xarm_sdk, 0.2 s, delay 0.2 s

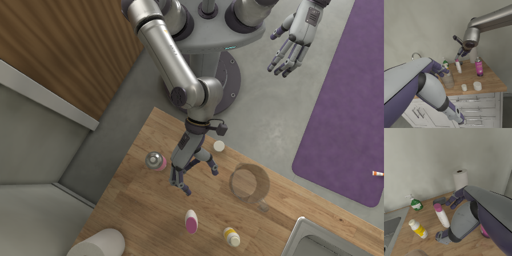R 688 -135 239, 68 32 -67, 42 -91 -1, 75, tips 17 6 137, 27 97 138, 6 97 138, -11 30 88. L 361 116 291, 21 -43 -88, -91 23 -33, 106, tips 17 12 136, 28 -115 137, 6 -116 138, -18 -116 134. Camera 688 -160 1054, -18 2 -98, 12 99 0
right.set_servo_cartesian([688.2, -134.9, 239.5, -179.5, -48.3, 24.7])
right.set_gripper_position(601)
right.move_thumb(16.6, 5.9, 136.9)
right.move_index(26.7, 96.9, 138.0)
right.move_middle(5.5, 97.3, 138.2)
right.move_ring(-10.9, 30.3, 88.3)
left.set_servo_cartesian([361.2, 115.9, 291.0, -159.3, -19.9, -111.6])
left.set_gripper_position(850)
left.move_thumb(16.5, 12.1, 135.8)
left.move_index(28.4, -114.9, 137.3)
left.move_middle(5.5, -115.6, 137.8)
left.move_ring(-17.6, -116.1, 133.8)

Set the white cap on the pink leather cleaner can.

right.set_servo_cartesian([602.9, -140.0, 198.6, -179.8, -47.1, 25.6])
right.set_gripper_position(604)
right.move_thumb(16.7, 6.0, 136.9)
right.move_index(26.3, 97.1, 138.0)
right.move_middle(5.5, 96.8, 138.3)
right.move_ring(-10.9, 30.4, 88.4)
left.set_servo_cartesian([361.2, 115.8, 291.1, -159.3, -19.9, -111.6])
